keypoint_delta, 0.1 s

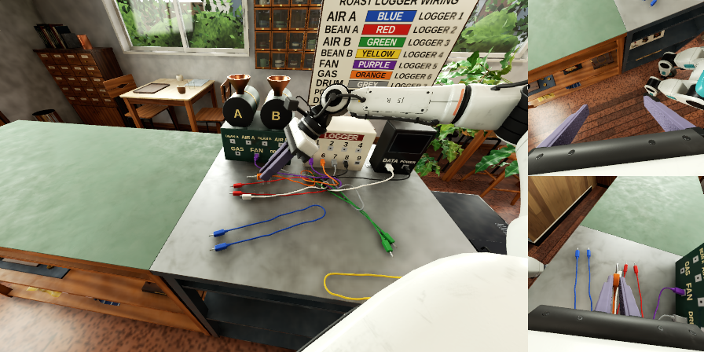R 4 342 417, -62 79 -4, -6 1 100, 14. L -468 280 -50, 10 97 24, 93 0 -36, 128. Base. Head -29 40. Camera 1301, 0 64 77, 100 0 0

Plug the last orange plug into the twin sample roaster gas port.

R488500501496500538504500510 L500500500 B500500500
